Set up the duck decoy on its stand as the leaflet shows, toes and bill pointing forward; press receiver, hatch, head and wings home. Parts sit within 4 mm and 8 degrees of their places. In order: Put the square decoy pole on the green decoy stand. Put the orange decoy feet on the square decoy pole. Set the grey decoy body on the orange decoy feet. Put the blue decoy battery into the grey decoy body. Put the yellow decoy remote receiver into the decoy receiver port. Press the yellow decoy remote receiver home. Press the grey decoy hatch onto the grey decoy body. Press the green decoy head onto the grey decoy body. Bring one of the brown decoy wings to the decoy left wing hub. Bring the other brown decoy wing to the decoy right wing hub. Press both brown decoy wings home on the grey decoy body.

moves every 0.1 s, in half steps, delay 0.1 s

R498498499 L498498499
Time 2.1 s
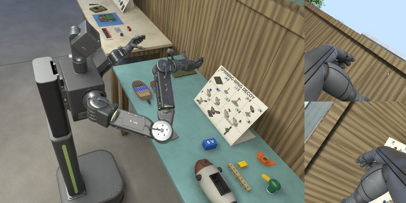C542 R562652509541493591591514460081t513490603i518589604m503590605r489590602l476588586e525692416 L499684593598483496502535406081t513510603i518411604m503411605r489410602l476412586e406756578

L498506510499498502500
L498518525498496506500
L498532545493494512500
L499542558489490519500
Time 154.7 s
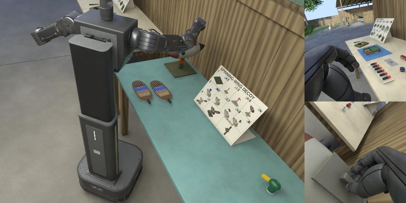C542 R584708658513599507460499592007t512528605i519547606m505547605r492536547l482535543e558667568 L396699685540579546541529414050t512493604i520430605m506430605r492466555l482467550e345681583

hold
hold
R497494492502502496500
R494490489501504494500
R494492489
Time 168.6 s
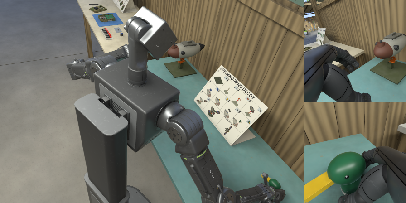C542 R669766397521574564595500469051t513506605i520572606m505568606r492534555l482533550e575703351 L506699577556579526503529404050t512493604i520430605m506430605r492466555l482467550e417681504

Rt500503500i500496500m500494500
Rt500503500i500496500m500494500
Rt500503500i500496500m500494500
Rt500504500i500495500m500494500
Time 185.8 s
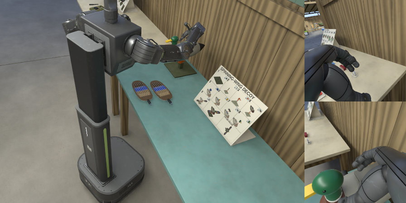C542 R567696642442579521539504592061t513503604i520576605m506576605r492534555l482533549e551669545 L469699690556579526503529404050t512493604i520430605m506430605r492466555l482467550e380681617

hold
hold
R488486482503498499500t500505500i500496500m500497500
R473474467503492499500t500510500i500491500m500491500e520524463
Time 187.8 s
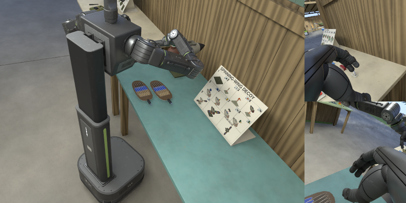C542 R512706587470594483415482550030t513518604i520560605m505561605r492534556l482533550e567674514 L469699690556579526503529404050t512493604i520430605m506430605r492466555l482467550e380681617

R484574397514438489500e515486471
R492580398514438489500e513484475
R499586402514440489500e512482483
R506590407514440489500e509488484
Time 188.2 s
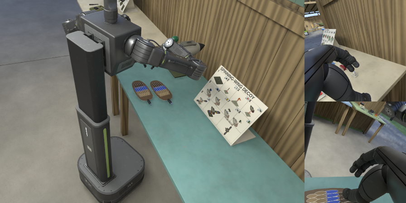C542 R510720569484597483402486513030t513518604i520560605m505561605r492534556l482533550e569672509 L469699690556579526503529404050t512493604i520430605m506430605r492466555l482467550e380681617

R510596413515440487500e502500490
R510600422515442487500e498504499
R510604432512446488500e493512506
R509604443511454490500e488522508
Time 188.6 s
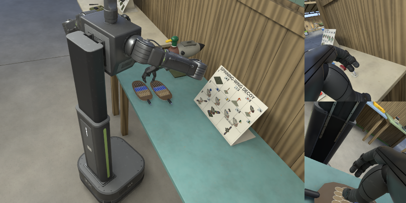C542 R512741554498599489404495473030t513518604i520561605m505561605r492534556l482533550e569672508 L469699690556579526503529404050t512493604i520430605m506430605r492466555l482467550e380681617

R508598457508466492500
R504588471505478493500
R504568482503488497500
R502550490
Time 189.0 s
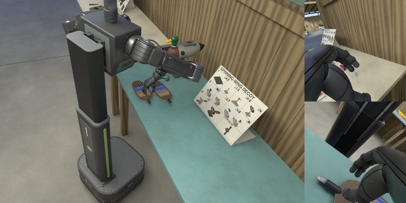C542 R513755550502600492408499461030t513518604i520560605m505561605r492534556l482533550e566678509 L469699690556579526503529404050t512493604i520430605m506430605r492466555l482467550e380681617

R501530494
R499516497501500498500
R499506497
hold
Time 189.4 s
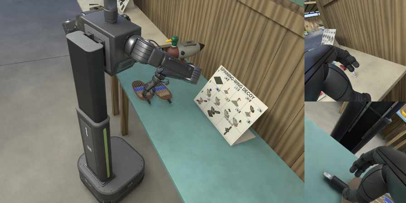C542 R513759549502600493408499460030t513518604i520561605m505561605r492534556l482533550e565680509 L469699690556579526503529404050t512493604i520430605m506430605r492466555l482467550e380681617

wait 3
R501500498
R500500500
R500500500
hold
hold
R502510494
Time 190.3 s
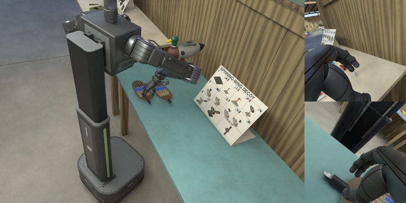C542 R513759550502600493408499460030t513518604i520561605m505561605r492534556l482533550e565680509 L469699690556579526503529404050t512493604i520430605m506430605r492466555l482467550e380681617

R503520493500498500500
R504528491
R503530493
R503526493
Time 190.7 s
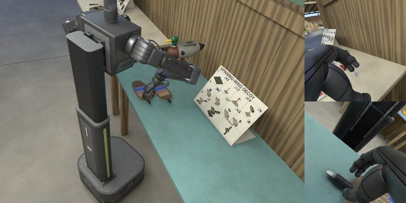C542 R514763549502600492409499459030t513518604i520561605m505561605r492534556l482533550e564683509 L469699690556579526503529404050t512493604i520430605m506430605r492466555l482467550e380681617

R501522494
R500518496
R501514498
hold
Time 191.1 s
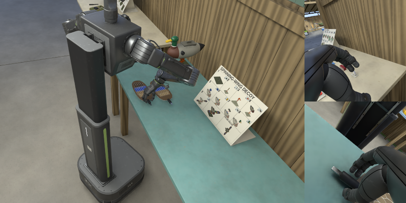C542 R514767548502600492409499459030t513518604i520561605m505561605r492534556l482533550e562684509 L469699690556579526503529404050t512493604i520430605m506430605r492466555l482467550e380681617

hold
hold
Rt500504500i500496500m500495500
R501502498
Ri500496500m500495500
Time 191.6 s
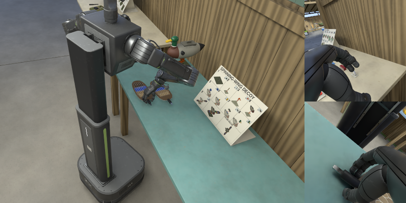C542 R514768548502600492409499459027t513520604i520559605m506559605r492534556l482533550e562684509 L469699690556579526503529404050t512493604i520430605m506430605r492466555l482467550e380681617

Rt500503500i500496500m500495500
Rt500503500i500496500m500495500
Ri500496500m500495500
Rt500503500i500496500m500495500
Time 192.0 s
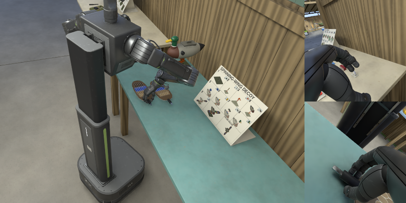C542 R514768548502600493409499459018t513523604i520554605m506554605r492534556l482533550e562685509 L469699690556579526503529404050t512493604i520430605m506430605r492466555l482467550e380681617

Rt500503500i500496500m500495500
Rt500503500i500496500
Rt500499500i500495500m499500500
Rt500506498i500498499m499498499r500500499l500500499
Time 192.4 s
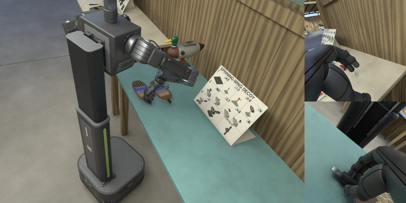C542 R514768548502600493409499459014t513524605i520550606m506550605r492534556l482533550e562685509 L469699690556579526503529404050t512493604i520430605m506430605r492466555l482467550e380681617

Rt501514496i499495498m499495498r500500498l501500498
Rt502520494i498493497m500492497r500500497
R499502497t502518494l501500498
Ri499491496m500491496r500500498l501500498
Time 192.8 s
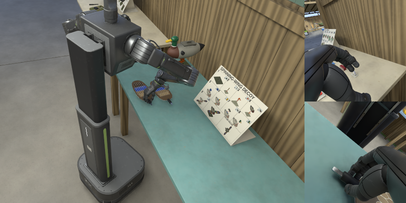C542 R514768548502600493409499459011t513527604i520550605m505550605r492534553l483533548e562685509 L469699690556579526503529404050t512493604i520430605m506430605r492466555l482467550e380681617

Rr500500498
Ri499491497r500500498l500500498
Rm499492497r500500498l500500498
hold
Rt502517494r500500498l500501498
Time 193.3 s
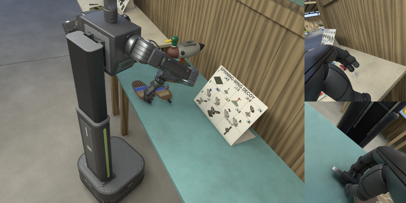C542 R514768548502600493409499459011t513526604i520549605m506550604r492533550l482533545e562685509 L469699690556579526503529404050t512493604i520430605m506430605r492466555l482467550e380681617

R502494496
R502482496e510486502
R499468497r500501499l500501499
R499454497
